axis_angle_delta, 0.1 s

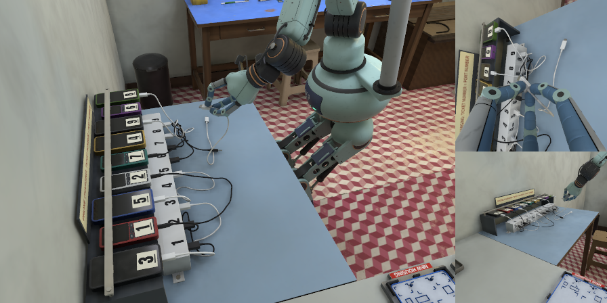R 496 284 135, 62 -35 -71, -61 35 -71, 7, tips 0 -19 148, 7 2 146, -8 2 146. Base. Camera 655 1061 672, -18 -73 -66, -97 25 0

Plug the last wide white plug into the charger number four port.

position: 0.0 2.3 0.1; rotation: -0.02 -0.06 1.00 7.8; gripper: 0.0; thumb: 0.0 0.1 0.0; index: -1.1 -0.3 -0.5; middle: 1.2 -0.1 -0.5
base: 0.0 0.0 0.0
